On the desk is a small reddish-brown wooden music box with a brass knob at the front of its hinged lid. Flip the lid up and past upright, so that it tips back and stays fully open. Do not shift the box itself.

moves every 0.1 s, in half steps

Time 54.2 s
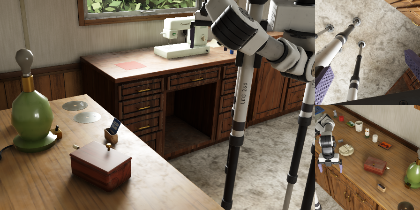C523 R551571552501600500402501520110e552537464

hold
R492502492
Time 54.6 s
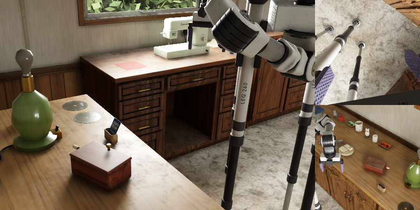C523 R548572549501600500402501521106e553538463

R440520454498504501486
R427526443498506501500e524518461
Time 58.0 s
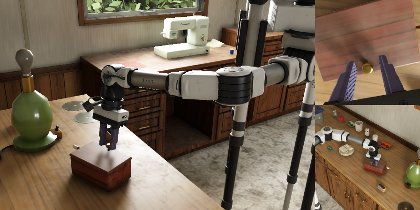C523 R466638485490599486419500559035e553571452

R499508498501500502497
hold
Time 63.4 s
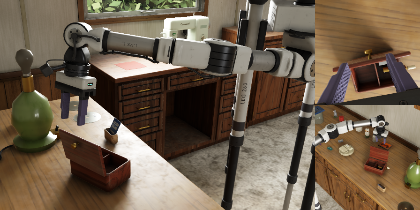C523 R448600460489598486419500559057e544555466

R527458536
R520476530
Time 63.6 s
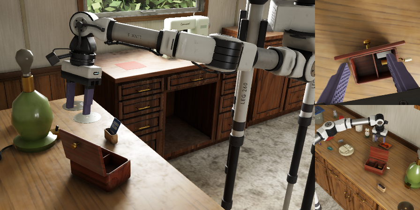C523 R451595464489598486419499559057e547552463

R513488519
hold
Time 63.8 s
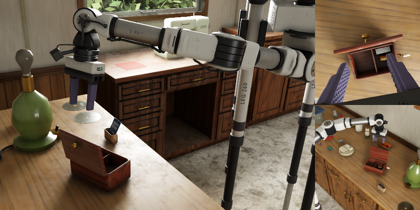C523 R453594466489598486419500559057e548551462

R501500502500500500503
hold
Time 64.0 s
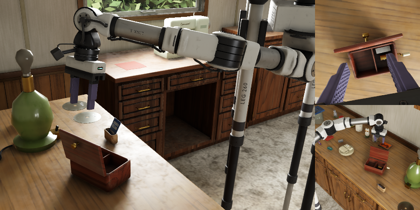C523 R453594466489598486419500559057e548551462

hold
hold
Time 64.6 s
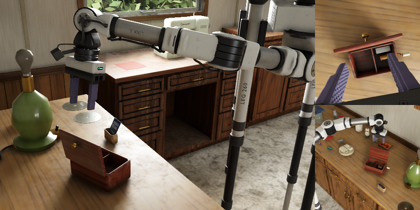C523 R453594466489598486419500559060e548551462

hold
hold
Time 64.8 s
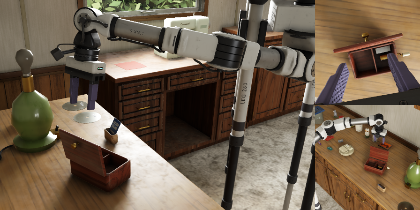C523 R453594466489598486419500559060e548551462

hold
hold
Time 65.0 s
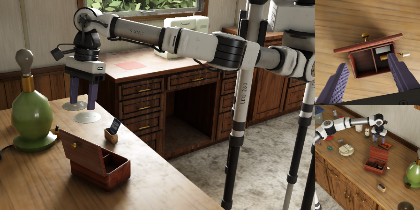C523 R453594466489598486419500559060e548551462

done
